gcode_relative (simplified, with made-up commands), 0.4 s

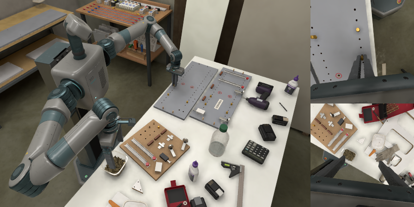R 425 -397 1165, 0 -1 -100, 18 -98 1, 122. L 475 460 851, 0 0 -100, -97 25 0, 10. Base. Camera 750 -828 1971, -23 67 -71, 95 30 -2

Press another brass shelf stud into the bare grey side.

T2 G91 G1 X-0.1 Y-1.0 Z-6.8 A0.0 B0.0 C0.0 S0.1
